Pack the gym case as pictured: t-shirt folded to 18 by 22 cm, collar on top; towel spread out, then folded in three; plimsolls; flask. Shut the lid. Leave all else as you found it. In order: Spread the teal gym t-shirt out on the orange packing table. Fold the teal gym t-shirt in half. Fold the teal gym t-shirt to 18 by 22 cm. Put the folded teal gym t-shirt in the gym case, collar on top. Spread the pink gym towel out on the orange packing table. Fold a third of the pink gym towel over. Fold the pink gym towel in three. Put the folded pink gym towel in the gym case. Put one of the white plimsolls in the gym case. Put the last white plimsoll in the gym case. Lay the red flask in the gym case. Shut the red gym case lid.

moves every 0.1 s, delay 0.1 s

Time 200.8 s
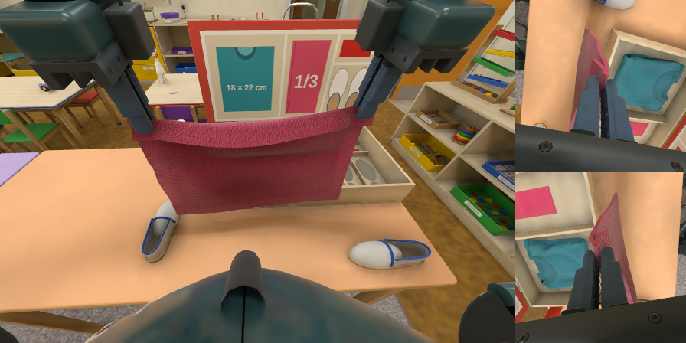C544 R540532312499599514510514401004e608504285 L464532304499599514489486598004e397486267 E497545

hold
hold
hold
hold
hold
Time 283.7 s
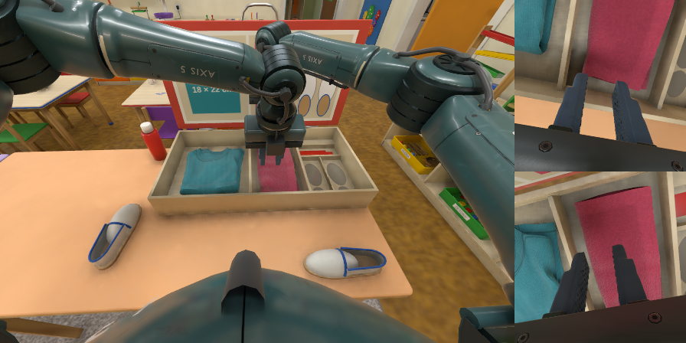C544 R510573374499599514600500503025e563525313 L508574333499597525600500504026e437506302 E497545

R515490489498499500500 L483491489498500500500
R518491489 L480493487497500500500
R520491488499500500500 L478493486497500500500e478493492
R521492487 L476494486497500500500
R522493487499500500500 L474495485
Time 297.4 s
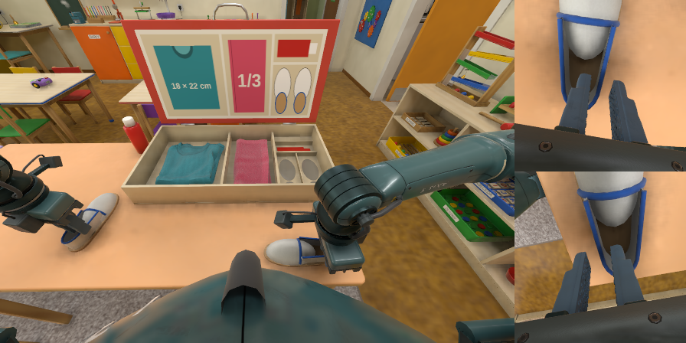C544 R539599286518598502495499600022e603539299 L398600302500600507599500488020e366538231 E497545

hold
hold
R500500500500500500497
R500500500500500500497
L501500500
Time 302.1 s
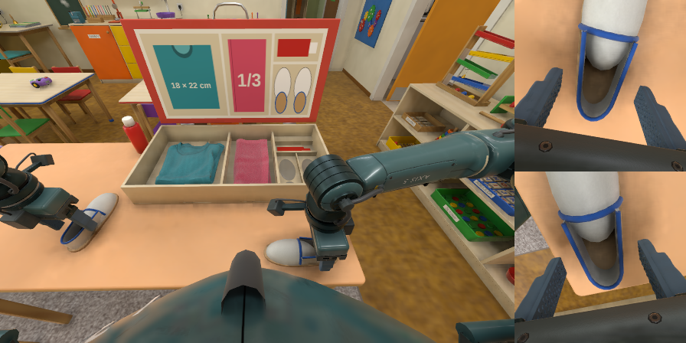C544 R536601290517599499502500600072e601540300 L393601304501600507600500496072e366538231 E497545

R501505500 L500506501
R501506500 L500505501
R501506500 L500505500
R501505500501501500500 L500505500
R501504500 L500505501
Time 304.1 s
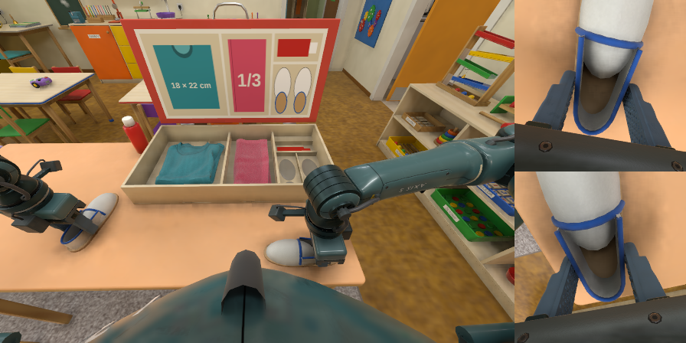C544 R537605290517599500502500600044e602543300 L393605304500600507600500496044e366538232 E497545

L500500500500500500494
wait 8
R500497500 L500498500
R500494500 L500496500
R500493500 L500495500
R500492500 L500495500
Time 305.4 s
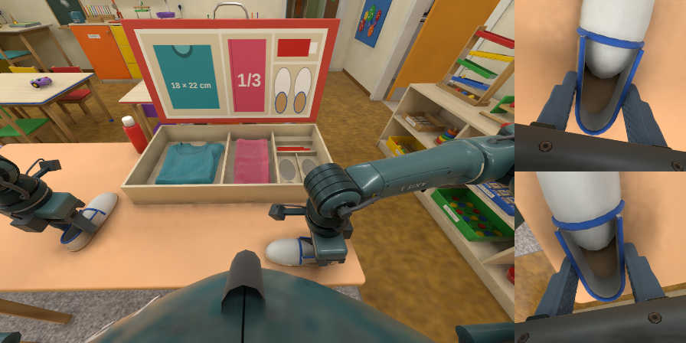C544 R537604290517599500502500600043e602542300 L393604304500600507600500496043e366538232 E497545

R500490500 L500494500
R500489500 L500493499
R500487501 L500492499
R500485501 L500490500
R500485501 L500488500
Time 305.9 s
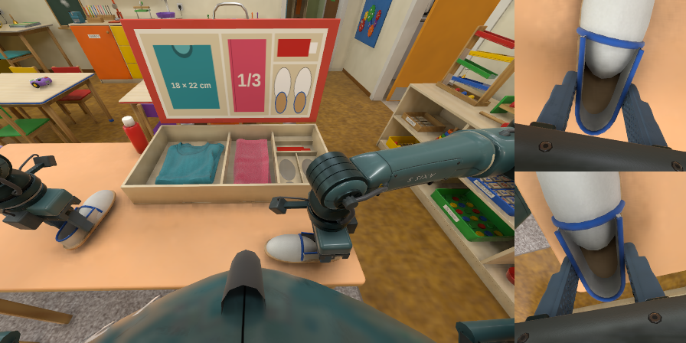C544 R537598290517599500502500600043e602539300 L393601304500600507600500496043e366538231 E497545

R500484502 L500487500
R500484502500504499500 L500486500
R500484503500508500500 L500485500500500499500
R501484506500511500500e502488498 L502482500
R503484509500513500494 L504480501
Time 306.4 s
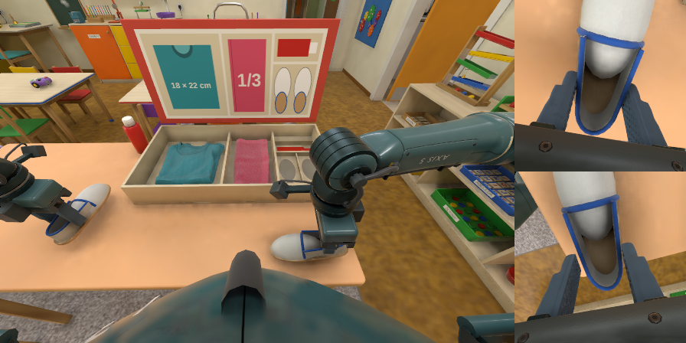C544 R537589291517598499508500600038e602534300 L393594304501600507600500496043e366538231 E497545

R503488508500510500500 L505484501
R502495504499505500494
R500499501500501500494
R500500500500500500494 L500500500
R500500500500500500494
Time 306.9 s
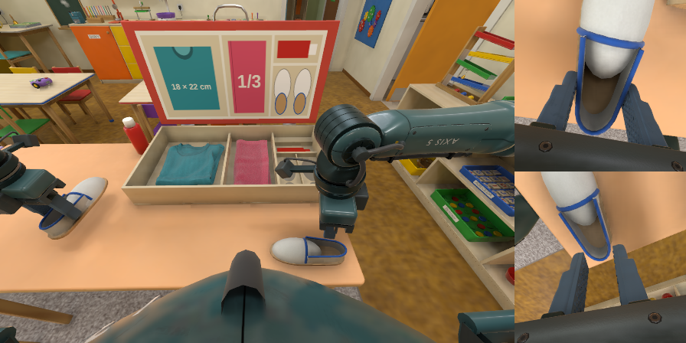C544 R538585294517598496522500598026e604532299 L395588304501600507600499496043e366537231 E497545

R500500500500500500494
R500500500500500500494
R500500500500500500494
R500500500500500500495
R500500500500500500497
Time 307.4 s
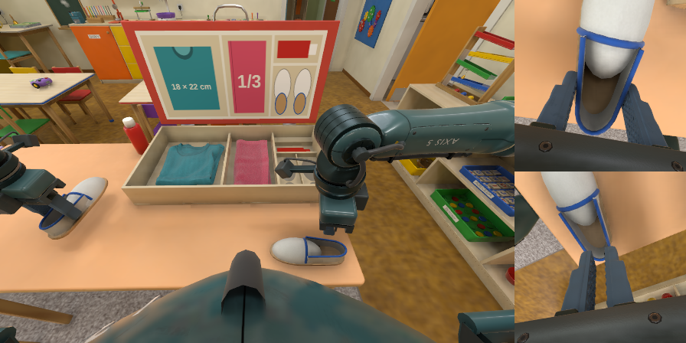C544 R538585294517598496522500598011e604532299 L395588304501600507600499496043e366537232 E497545

R500500500500500500497
R500500500500500500503
R500501500
R500502499500499501516
R499504498500498502500
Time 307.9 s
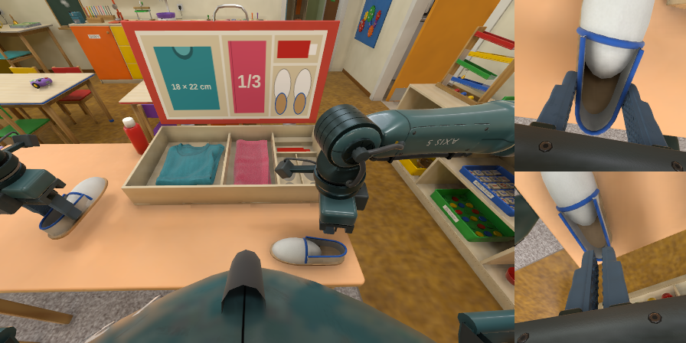C544 R538586294517598496522500598008e604532299 L395588304501600507600499496043e366537232 E497545

R499506497500497502520
R499508497500496503500
R498510496501496504529
R498512495501495505500
R498512495501495505522
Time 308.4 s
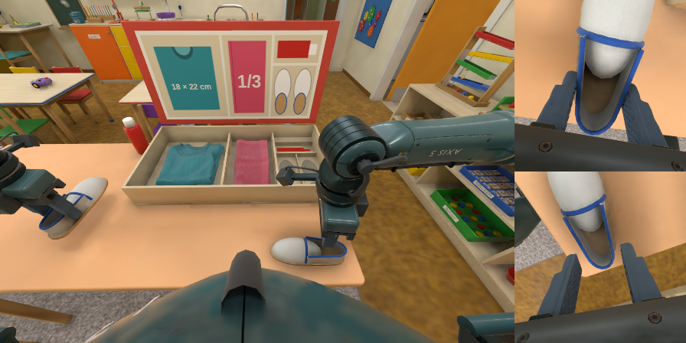C544 R537589293512599497516500599044e606535297 L395588304501600507600499496043e366537231 E497545

R498510496501496504500
R499507497501497503507
R500505498500497502500
R499503499
R499502499
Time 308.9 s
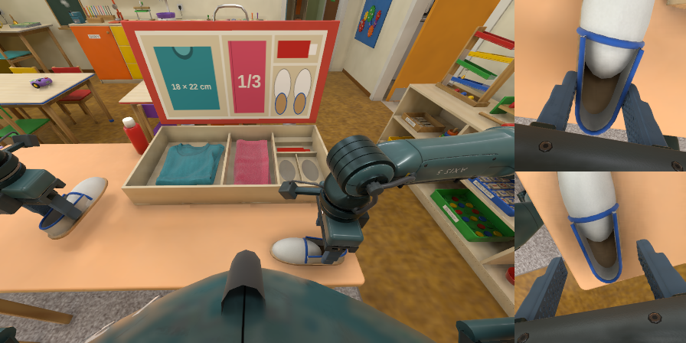C544 R536594291506600500509500600069e609538295 L395588304501600507600499496043e366537232 E497545

hold
hold
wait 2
R500502500
R501504500
R501505500
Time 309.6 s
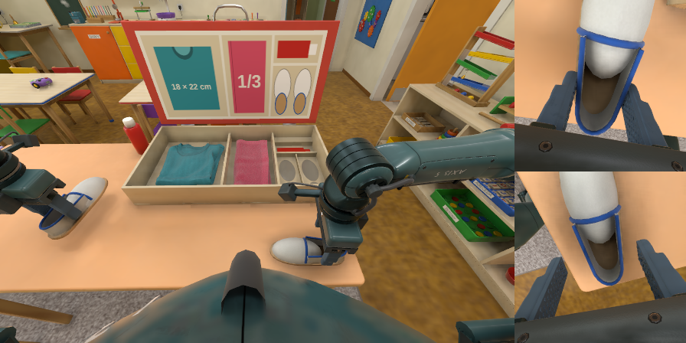C544 R536595291505600499509500600069e608539295 L395588304501600507600499496043e366537232 E497545

R501505500500500500496
R501506500
R501506500
R501506500
R500506500501500501497
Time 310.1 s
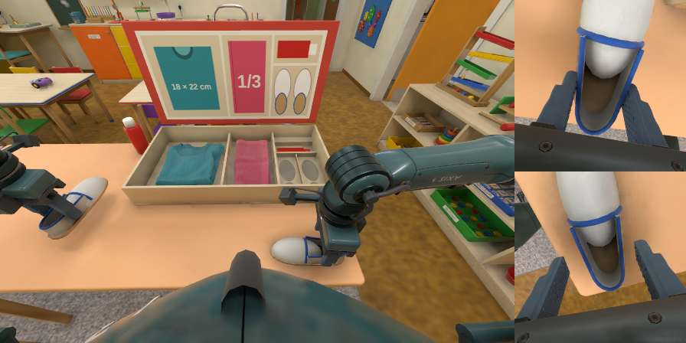C544 R537598291505600499509500600065e609540294 L395588304501600507600499496043e366537231 E497545

R500506500
R501505500
R501505500
R500506500
R500506500
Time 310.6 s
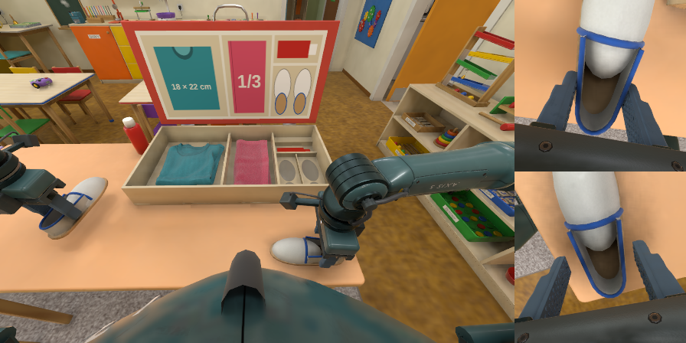C544 R537601291505600500509500600062e610542294 L395588304501600507600499496043e366537231 E497545

R501506500
R501505500
R500505500
R500506500
R500506500500500500497
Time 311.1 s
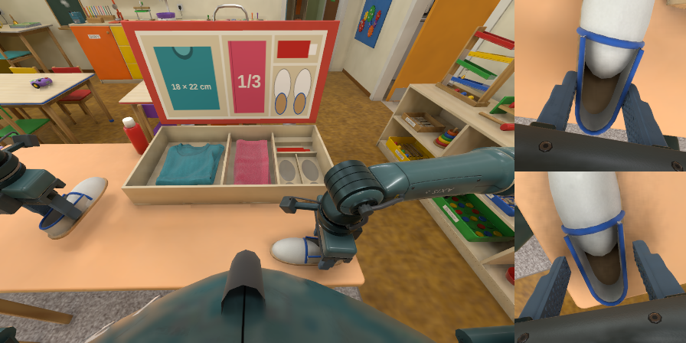C544 R537604291505600500509500600062e610544293 L395588304501600507600499496043e366537231 E497545

R500506500
R500505500
R500504500
R501503500
hold
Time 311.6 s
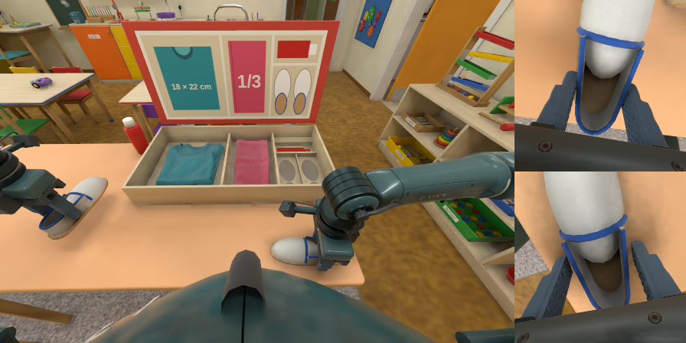C544 R537607291505600500509500600059e610546293 L395588304501600507600499496043e366537231 E497545

hold
R500500500
hold
R500500500500500500460
R500500500500500500460
R500500500500500500460
R500500500500500500460
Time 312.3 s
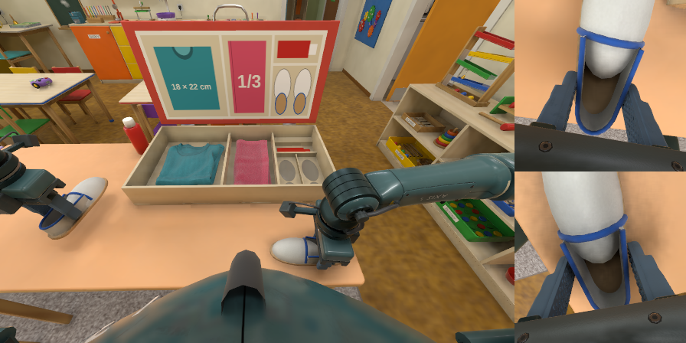C544 R537607291505600500509500600048e610546293 L395588304501600507600499496043e366537231 E497545

R500500500500500500490
R500500500500500500490
R500500500500500500490
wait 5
R500499500
R500497500
R499493501
R499489501
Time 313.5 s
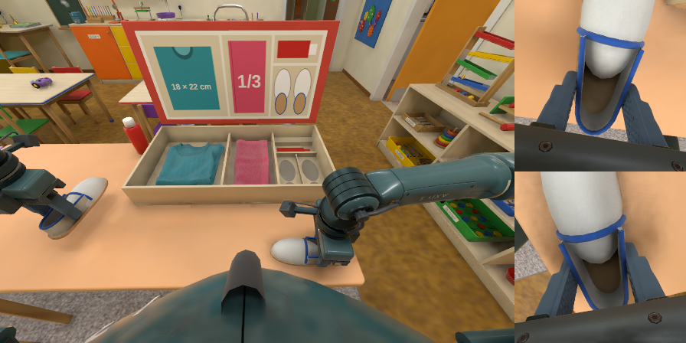C544 R537607291505600500509500600043e610546293 L395588304501600507600499496043e366537231 E497545

R499486501499500500500
R500485501
R500486502
R500488501500500499500
R500492501
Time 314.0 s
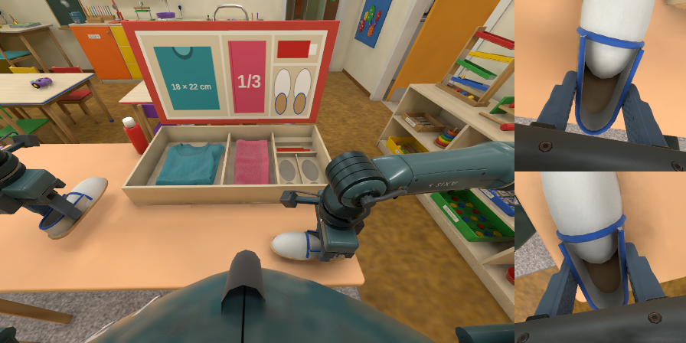C544 R537600291505600499509500600043e610542294 L395588304501600507600499496043e366537231 E497545

R500495501
R500498500
hold
hold
R500498501
R501496502500502500500
